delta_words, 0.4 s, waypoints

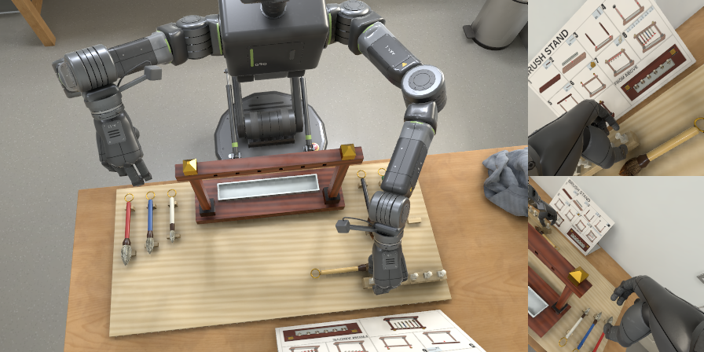R -270 766 371, 0 100 1, 28 1 -96, 40, tips 15 19 124, 24 75 125, 6 74 125, -10 40 66, -21 39 59. L 255 1021 176, 1 100 -6, -10 6 99, 16, tips 15 -24 124, 15 -66 125, 6 -43 74, -10 -40 66, -21 -39 60. Base. Camera 1090, -1 91 41, 100 2 0

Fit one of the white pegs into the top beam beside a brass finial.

R right 0 tipaway 0t500500500i500499500r500500500l499501500 L right 1 down 11 tipnear 1 close 9t500493500i501507500m500500500r500500500l500500500 B500500500
